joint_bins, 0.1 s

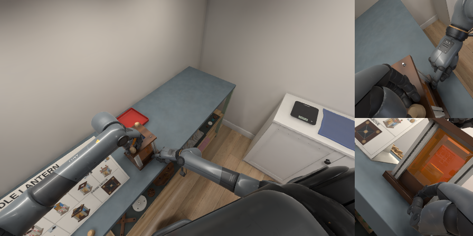R joints 3 25 -39 84 59 -19 -43, 486 -74 4, 22 26 -94, 64 69 34, 0, tips 35 77 94, 30 110 120, 6 40 65, -13 37 60. L joints 33 35 -51 107 45 -77 9, 497 52 202, -19 24 -95, -58 75 30, 31, tips 17 -22 123, 26 -70 125, 6 -70 124, -13 -41 66. Torso joints 898. Base. Camera 121 -28 799, 61 -23 -76, -35 -94 0

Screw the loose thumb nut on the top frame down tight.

128 128 128 128 128 128 128 0 128 128 128 128 128 128 128 128 128 128 128 128 121 123 131 130 109 120 166 83 128 128 128 128 128 128 128 128 128 128 128 129 128 128 128 128
